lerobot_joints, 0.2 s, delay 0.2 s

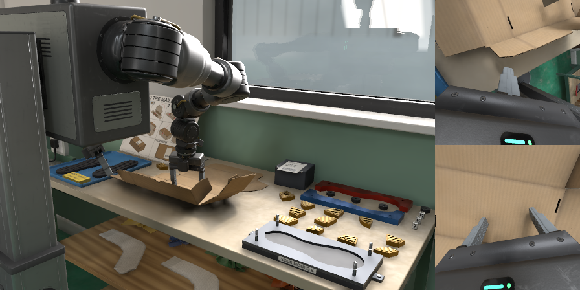R joints 77 -11 -113 71 -62 -12 146, 489 68 842, 12 6 -99, 44 -90 0, 89. L joints 63 73 -110 128 -25 -19 96, 330 298 878, 21 -47 -86, -48 -81 33, 0. Torso joints 829. Base. Camera -444 -859 1346, 73 63 -26, 65 -76 1
{"right_j1.pos": 77.0, "right_j2.pos": -10.7, "right_j3.pos": -113.1, "right_j4.pos": 70.9, "right_j5.pos": -61.9, "right_j6.pos": -11.8, "right_j7.pos": 146.3, "right_grip.pos": 81, "left_j1.pos": 63.0, "left_j2.pos": 73.4, "left_j3.pos": -110.1, "left_j4.pos": 128.1, "left_j5.pos": -24.8, "left_j6.pos": -18.5, "left_j7.pos": 95.7, "left_grip.pos": 0, "t1.pos": 829.3, "forward.pos": 0.0, "left.pos": 0.0, "turn_left.pos": 0.0}

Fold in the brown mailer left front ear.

{"right_j1.pos": 73.9, "right_j2.pos": -11.5, "right_j3.pos": -114.9, "right_j4.pos": 66.8, "right_j5.pos": -59.5, "right_j6.pos": -12.8, "right_j7.pos": 143.3, "right_grip.pos": 81, "left_j1.pos": 60.1, "left_j2.pos": 75.1, "left_j3.pos": -110.7, "left_j4.pos": 125.3, "left_j5.pos": -20.3, "left_j6.pos": -14.8, "left_j7.pos": 89.7, "left_grip.pos": 0, "t1.pos": 829.4, "forward.pos": 0.0, "left.pos": 0.0, "turn_left.pos": 0.0}
